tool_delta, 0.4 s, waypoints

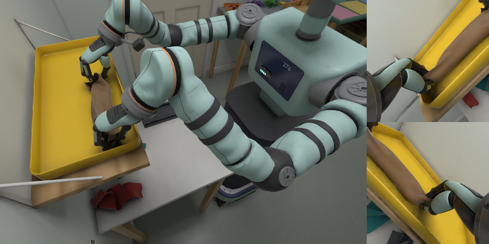R -225 351 403, -11 99 -6, -87 -13 -47, 1, tips 14 34 103, 18 48 105, 3 49 105. L -137 352 207, -12 99 -5, 93 12 34, 0, tips 13 -36 102, 18 -48 104, 3 -48 104. Base. Camera 709, 2 80 59, 100 -3 0

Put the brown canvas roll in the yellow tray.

R501497502502500500499t501508497i499495498m500498499 L500502501498500500501t501496499i500504499m500500500
